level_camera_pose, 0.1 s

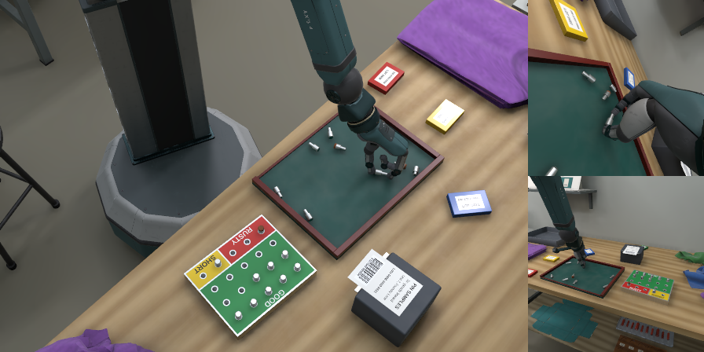R 238 1110 714, -7 98 -21, 94 0 -33, 14, tips 15 26 124, 15 66 126, 7 43 73. Camera 1133, -1 84 54, 100 1 0
R559777429493598479594500467014t500500500i500500500m500500500

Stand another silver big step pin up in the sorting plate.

R559778428502600501578500438011t500501500i500499500m500500501
